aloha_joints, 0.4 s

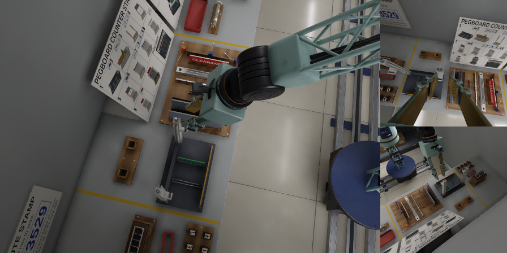R joints -9 47 89 -10 21 18, 1020 141 278, 40 0 -92, 0 -100 0, 42. Torso joints 263. Camera 958 441 1096, 7 -31 -95, -98 -22 0
[-0.163, 0.821, 1.546, -0.180, 0.374, 0.311, 0.24, 0.263]

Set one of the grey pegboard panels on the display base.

[-0.103, 0.936, 1.310, -0.019, 0.748, 0.111, 0.09, 0.262]
